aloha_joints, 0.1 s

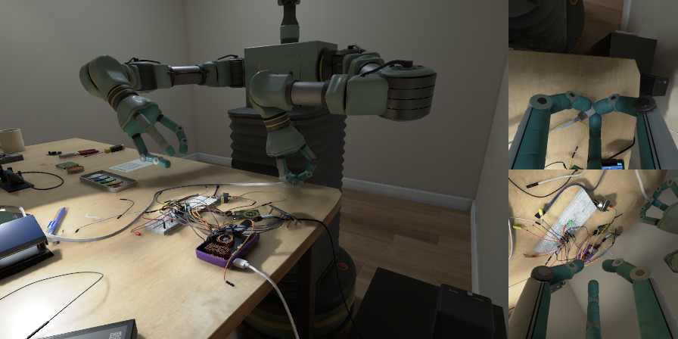R joints 89 23 -89 71 -71 70 87, 584 30 134, -8 75 -66, -30 61 73, 32, tips 0 -25 147, 21 12 147, -21 12 147. L joints 80 38 -88 127 -140 136 164, 343 200 23, -17 26 -95, -54 78 31, 10, tips 0 11 128, 13 -4 130, -14 -5 129. Torso joints 213. Camera 954 506 279, -77 -56 -31, -58 82 -3
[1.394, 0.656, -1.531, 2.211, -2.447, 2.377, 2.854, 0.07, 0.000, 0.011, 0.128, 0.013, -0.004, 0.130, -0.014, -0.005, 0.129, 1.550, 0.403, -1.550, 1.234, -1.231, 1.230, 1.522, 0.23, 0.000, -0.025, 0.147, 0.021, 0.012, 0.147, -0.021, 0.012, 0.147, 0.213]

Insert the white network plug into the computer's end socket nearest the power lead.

[1.395, 0.656, -1.530, 2.211, -2.447, 2.377, 2.855, 0.00, 0.000, 0.011, 0.128, 0.007, -0.004, 0.125, -0.006, -0.004, 0.125, 1.550, 0.403, -1.551, 1.233, -1.231, 1.231, 1.522, 0.23, 0.000, -0.024, 0.147, 0.021, 0.012, 0.147, -0.021, 0.012, 0.147, 0.213]
